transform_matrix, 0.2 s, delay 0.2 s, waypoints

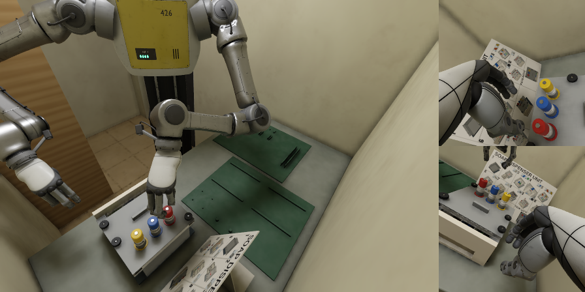R 493 -300 185, 5 21 -98, 78 60 17, 33, tips 15 26 134, 25 76 135, 6 75 135, -11 43 71. L 600 -12 261, 7 2 -100, -96 25 -7, 50, tips 13 -18 134, 26 -84 136, 7 -84 135, -11 -44 71. Base. Camera 924 49 752, -72 18 -67, 19 98 6
right matrix: -0.624 0.780 0.051 0.493 0.769 0.602 0.215 -0.300 0.137 0.174 -0.975 0.185; gripper: 0.033; thumb: 0.015 0.026 0.134; index: 0.025 0.076 0.135; middle: 0.006 0.075 0.135; ring: -0.011 0.043 0.071
left matrix: -0.253 -0.965 0.075 0.600 -0.967 0.255 0.020 -0.012 -0.039 -0.067 -0.997 0.261; gripper: 0.050; thumb: 0.013 -0.018 0.134; index: 0.026 -0.084 0.136; middle: 0.007 -0.084 0.135; ring: -0.011 -0.044 0.071
base: 0.000 0.000 0.000

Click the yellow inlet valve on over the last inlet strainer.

done
